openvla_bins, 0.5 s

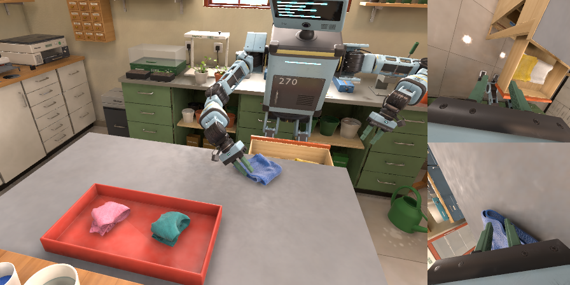R 140 118 1083, 64 77 5, -62 47 63, 26. L 725 -14 1233, -39 82 42, -92 -36 -15, 46. Base. Camera 1476, 2 -86 -50

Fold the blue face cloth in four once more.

126 130 130 128 128 128 21 128 128 128 128 128 128 106 128 128 128
